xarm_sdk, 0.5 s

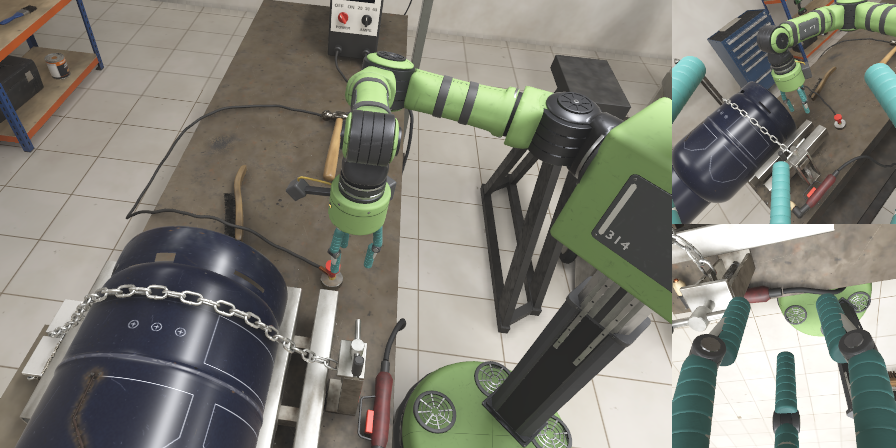R 439 -294 1170, 4 0 -100, -40 -91 -2, 50. L 336 83 1503, 8 -99 -7, -99 -9 8, 102. Camera 776 39 1765, -45 -50 -74, -78 62 6
right.set_servo_cartesian([439.2, -294.4, 1170.4, -178.8, -2.2, -23.9])
right.set_gripper_position(413)
left.set_servo_cartesian([335.9, 82.9, 1502.9, 130.0, -83.8, -35.0])
left.set_gripper_position(850)

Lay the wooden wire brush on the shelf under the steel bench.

right.set_servo_cartesian([425.9, -335.8, 1163.4, -180.8, -8.1, -36.4])
left.set_servo_cartesian([336.1, 83.2, 1502.9, 130.2, -83.8, -35.1])
